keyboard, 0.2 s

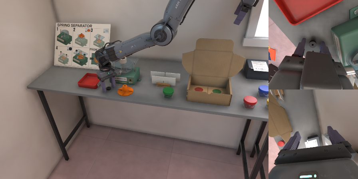R 512 362 1121, -22 94 26, 34 -18 92, 94. L -197 683 1016, 0 100 0, 80 0 60, 52. Base. Camera 697, -4 57 82, 100 7 0

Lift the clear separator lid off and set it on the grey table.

-
